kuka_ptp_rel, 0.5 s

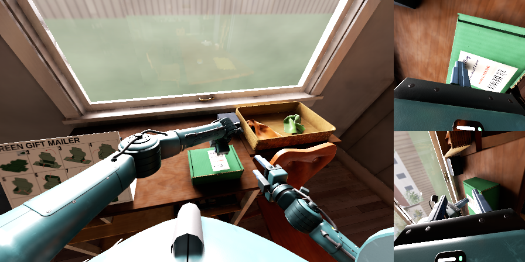R joints -27 43 -12 130 -25 -32 149, 412 -254 148, 94 11 -32, -32 -4 -95, 60. L joints 70 -18 -93 40 57 -71 -18, 549 -120 87, 32 3 -95, -94 -11 -32, 0. Torso joints 459. Base. Camera 111 -4 614, 74 -3 -67, -4 -100 0

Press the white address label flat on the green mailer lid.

R: PTP_REL {A1 -1.76, A2 2.31, A3 3.86, A4 0.83, A5 5.90, A6 0.37, A7 -2.39}
L: PTP_REL {A1 -0.03, A2 -0.09, A3 -0.01, A4 -0.16, A5 0.00, A6 0.04, A7 -0.05}
